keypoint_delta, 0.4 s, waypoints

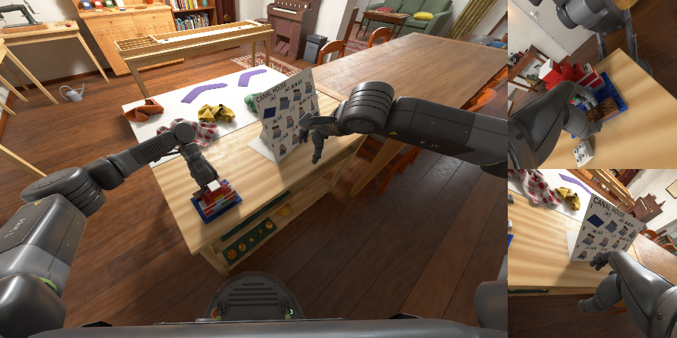R 169 363 378, 0 100 0, -19 0 98, 76, tips 15 2 125, 24 93 126, 6 92 125, -10 40 66, -22 39 60. L -185 553 351, 0 100 0, -63 0 78, 30, tips 14 -23 124, 24 -67 125, 6 -68 126, -10 -43 56, -22 -42 50. Base. Head -1 48. Camera 585, 0 77 64, 100 0 0

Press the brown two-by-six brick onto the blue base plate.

R500500499499499505501499497i499500500m500500500r500500501l500500500 L484482520494500508505500491t501504500i500493500m500493500r500501503l500501503 B500500500 E499500
